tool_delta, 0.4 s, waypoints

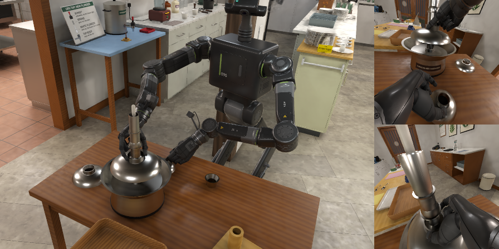R -156 643 880, 32 71 -63, -89 0 -46, 35, tips 15 12 124, 15 78 125, 7 45 62, -10 43 56, -22 42 51. L -45 785 1071, -65 71 27, 38 0 92, 38, tips 15 -11 124, 15 -83 126, 6 -44 74, -10 -40 66, -21 -39 59. Base. Camera 856, 2 50 86, 100 -5 0

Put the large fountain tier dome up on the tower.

R500500498500500500485t500511499i501489499m500500500r500500500l500500500 L500500500500500500499t500500501i500500500m500500499r500499499l500500500 B500500500
